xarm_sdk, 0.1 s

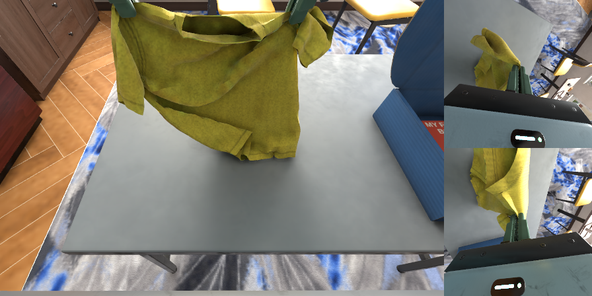R 559 -108 277, 42 2 -91, 86 30 41, 4. L 533 125 297, 47 2 -88, 88 8 47, 3. Base. Head 0 54. Camera 218 0 415, 58 0 -81, 0 -100 0
right.set_servo_cartesian([558.8, -107.7, 277.5, 155.6, 6.1, 106.2])
right.set_gripper_position(29)
left.set_servo_cartesian([532.9, 124.6, 296.9, 151.7, 1.3, 94.5])
left.set_gripper_position(21)
base.move(0.0, 0.0, 0.0)
head.move(-0.1, 54.4)

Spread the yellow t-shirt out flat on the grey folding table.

right.set_servo_cartesian([559.8, -111.6, 309.0, 150.1, 4.8, 100.2])
right.set_gripper_position(42)
left.set_servo_cartesian([546.9, 123.5, 329.3, 146.1, 0.1, 92.0])
left.set_gripper_position(40)
base.move(0.0, -0.1, 0.0)
